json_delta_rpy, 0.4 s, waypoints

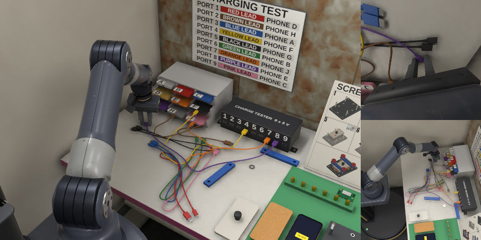R 603 256 12, 8 4 -100, -40 92 0, 19. Base. Camera -325 -537 980, 65 44 -62, 55 -83 -2

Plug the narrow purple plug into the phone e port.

{"arm": {"position": {"x": -3.5, "y": -1.6, "z": 0.8}}, "base": {"forward": 0.1, "left": 0.0, "turn_left": 0.0}}
